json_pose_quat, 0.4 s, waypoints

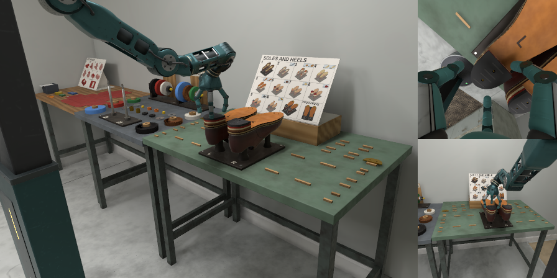R 592 -21 193, 0 0 -100, 22 -98 0, 97, tips 0 -57 152, 49 28 152, -48 28 152. Base. Camera -316 -905 553, 66 66 -35, 69 -72 -6
{"arm": {"position": [0.592, -0.021, 0.193], "rotation": [0.001, -0.994, -0.110, 0.002], "gripper": 0.097, "thumb": [0.000, -0.057, 0.152], "index": [0.049, 0.028, 0.152], "middle": [-0.048, 0.028, 0.152]}, "base": [0.000, 0.000, 0.000]}

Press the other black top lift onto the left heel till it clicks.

{"arm": {"position": [0.593, -0.023, 0.189], "rotation": [0.002, -0.995, -0.102, 0.002], "gripper": 0.087, "thumb": [0.000, -0.053, 0.152], "index": [0.045, 0.027, 0.152], "middle": [-0.045, 0.026, 0.152]}}
